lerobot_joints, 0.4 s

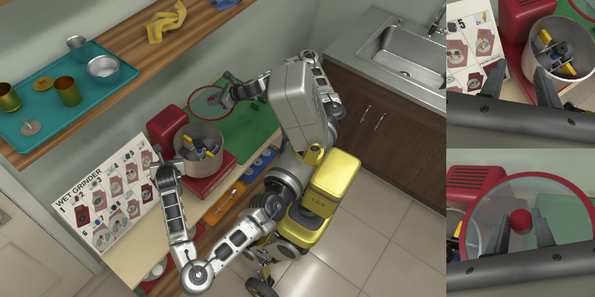R joints 89 50 -87 124 -138 66 68, 517 -117 280, 78 23 -58, 28 -96 0, 31. L joints 125 84 -112 123 -74 49 -7, 442 241 326, 55 -54 -64, -70 -71 0, 40. Torso joints 436. Base. Camera -103 670 1348, 33 -47 -82, -81 -58 0
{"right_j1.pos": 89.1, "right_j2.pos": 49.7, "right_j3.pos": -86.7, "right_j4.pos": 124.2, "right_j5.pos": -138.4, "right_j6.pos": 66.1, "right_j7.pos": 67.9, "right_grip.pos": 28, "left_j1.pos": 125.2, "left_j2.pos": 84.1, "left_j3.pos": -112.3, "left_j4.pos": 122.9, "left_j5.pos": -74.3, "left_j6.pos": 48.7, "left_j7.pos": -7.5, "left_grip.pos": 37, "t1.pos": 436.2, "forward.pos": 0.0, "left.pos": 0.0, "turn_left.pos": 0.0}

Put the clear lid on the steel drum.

{"right_j1.pos": 91.6, "right_j2.pos": 33.8, "right_j3.pos": -87.5, "right_j4.pos": 124.4, "right_j5.pos": -139.6, "right_j6.pos": 74.0, "right_j7.pos": 75.5, "right_grip.pos": 19, "left_j1.pos": 125.8, "left_j2.pos": 84.2, "left_j3.pos": -113.6, "left_j4.pos": 123.0, "left_j5.pos": -74.5, "left_j6.pos": 48.1, "left_j7.pos": -7.7, "left_grip.pos": 37, "t1.pos": 438.7, "forward.pos": 0.0, "left.pos": 0.0, "turn_left.pos": 0.0}
